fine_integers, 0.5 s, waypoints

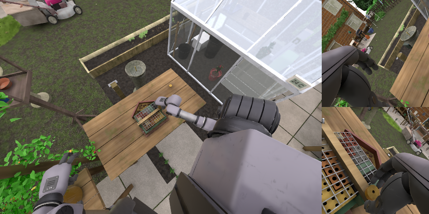R 355 -326 118, 0 -1 -100, 100 7 0, 36, tips 15 22 124, 23 72 126, 5 72 125, -11 40 66, -27 38 59. L 479 201 422, 34 -2 -94, -63 74 -24, 72, tips 15 -4 124, 24 -90 126, 5 -90 125, -11 -40 66, -27 -38 59. Base. Head -60 69. Camera 188 -48 954, 18 -31 -93, -87 -50 0
35509,-32594,11844,21406,22868,-119,3551,1514,2162,12428,2271,7202,12591,500,7224,12545,-1129,3989,6604,-2710,3785,5942,47944,20052,42194,-10106,26291,-2011,7172,1509,-352,12442,2444,-9017,12551,500,-9031,12543,-1132,-4017,6568,-2708,-3774,5907,0,0,0,-10500,11998

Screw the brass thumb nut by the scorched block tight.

35528,-32545,11896,7404,30535,-88,3536,1507,2137,12429,2243,7199,12592,500,7217,12549,-1133,3988,6615,-2711,3784,5950,47965,20047,42203,-10107,26282,-2004,7162,1503,-381,12444,2405,-9003,12551,500,-9014,12541,-1140,-4016,6577,-2744,-3807,5899,5,2,0,-10491,11998
